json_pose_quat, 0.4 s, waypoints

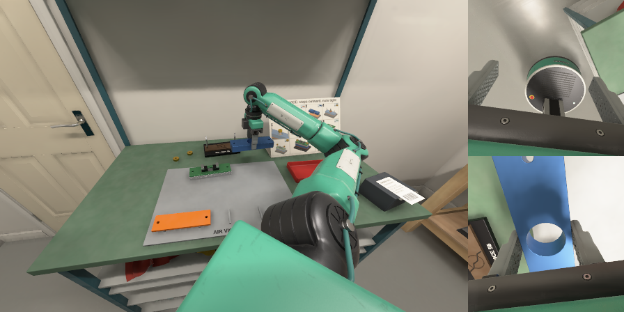R 350 -626 150, 0 0 -100, -70 72 0, 56. L 670 208 326, 0 0 -100, 0 -100 0, 110. Base. Head -58 36. Camera 101 -77 510, 43 -69 -59, -85 -53 0
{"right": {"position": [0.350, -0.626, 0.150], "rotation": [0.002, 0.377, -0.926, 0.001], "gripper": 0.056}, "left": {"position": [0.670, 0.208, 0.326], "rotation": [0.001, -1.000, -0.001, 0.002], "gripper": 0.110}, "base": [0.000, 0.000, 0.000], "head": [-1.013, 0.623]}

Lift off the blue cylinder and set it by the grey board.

{"right": {"position": [0.322, -0.619, 0.080], "rotation": [0.003, 0.377, -0.926, 0.001], "gripper": 0.046}, "left": {"position": [0.671, 0.209, 0.326], "rotation": [0.000, -1.000, -0.001, 0.001]}, "base": [0.000, 0.000, 0.001]}
